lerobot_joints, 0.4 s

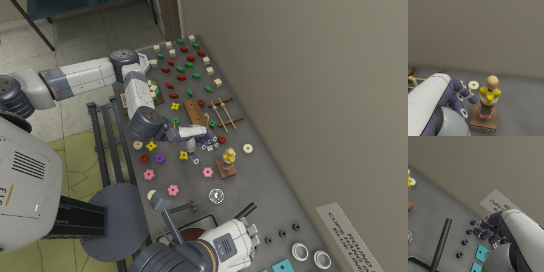R joints 100 52 -81 107 -104 78 -136, 574 -199 278, 0 0 -100, 98 20 0, 70, tips 15 5 124, 21 89 126, 4 90 126, -12 90 121, -28 92 108. L joints 71 32 -70 116 33 -89 123, 581 33 182, 31 -53 -79, -82 -57 6, 39, tips 16 -9 124, 15 -84 125, 6 -43 74, -10 -40 66, -22 -40 59. Torso joints 665. Camera 536 -194 773, 7 44 -89, 98 -18 -1
{"right_j1.pos": 100.4, "right_j2.pos": 52.4, "right_j3.pos": -80.9, "right_j4.pos": 107.1, "right_j5.pos": -104.3, "right_j6.pos": 77.8, "right_j7.pos": -135.5, "right_grip.pos": 73, "right_thumb_x.pos": 15.1, "right_thumb_y.pos": 4.5, "right_thumb_z.pos": 124.3, "right_index_x.pos": 21.4, "right_index_y.pos": 89.2, "right_index_z.pos": 125.6, "right_middle_x.pos": 4.5, "right_middle_y.pos": 89.5, "right_middle_z.pos": 125.5, "right_ring_x.pos": -12.2, "right_ring_y.pos": 89.8, "right_ring_z.pos": 121.4, "right_little_x.pos": -27.9, "right_little_y.pos": 91.9, "right_little_z.pos": 108.3, "left_j1.pos": 70.9, "left_j2.pos": 31.7, "left_j3.pos": -70.3, "left_j4.pos": 116.0, "left_j5.pos": 33.5, "left_j6.pos": -88.7, "left_j7.pos": 123.3, "left_grip.pos": 41, "left_thumb_x.pos": 15.6, "left_thumb_y.pos": -9.3, "left_thumb_z.pos": 124.5, "left_index_x.pos": 14.6, "left_index_y.pos": -83.9, "left_index_z.pos": 125.5, "left_middle_x.pos": 6.4, "left_middle_y.pos": -43.3, "left_middle_z.pos": 74.4, "left_ring_x.pos": -10.0, "left_ring_y.pos": -40.4, "left_ring_z.pos": 66.0, "left_little_x.pos": -21.6, "left_little_y.pos": -39.6, "left_little_z.pos": 59.1, "t1.pos": 664.6}

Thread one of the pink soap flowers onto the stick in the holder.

{"right_j1.pos": 100.4, "right_j2.pos": 52.4, "right_j3.pos": -80.9, "right_j4.pos": 107.1, "right_j5.pos": -104.3, "right_j6.pos": 77.7, "right_j7.pos": -135.5, "right_grip.pos": 73, "right_thumb_x.pos": 15.2, "right_thumb_y.pos": 4.6, "right_thumb_z.pos": 125.0, "right_index_x.pos": 21.4, "right_index_y.pos": 89.4, "right_index_z.pos": 125.6, "right_middle_x.pos": 4.5, "right_middle_y.pos": 89.7, "right_middle_z.pos": 125.5, "right_ring_x.pos": -12.1, "right_ring_y.pos": 90.0, "right_ring_z.pos": 121.4, "right_little_x.pos": -27.8, "right_little_y.pos": 91.9, "right_little_z.pos": 108.3, "left_j1.pos": 64.4, "left_j2.pos": 22.3, "left_j3.pos": -78.6, "left_j4.pos": 108.8, "left_j5.pos": 19.7, "left_j6.pos": -101.2, "left_j7.pos": 138.2, "left_grip.pos": 41, "left_thumb_x.pos": 15.5, "left_thumb_y.pos": -9.4, "left_thumb_z.pos": 124.5, "left_index_x.pos": 15.1, "left_index_y.pos": -84.0, "left_index_z.pos": 125.5, "left_middle_x.pos": 6.5, "left_middle_y.pos": -43.3, "left_middle_z.pos": 74.1, "left_ring_x.pos": -10.0, "left_ring_y.pos": -40.4, "left_ring_z.pos": 65.4, "left_little_x.pos": -21.4, "left_little_y.pos": -39.6, "left_little_z.pos": 58.8, "t1.pos": 664.9}
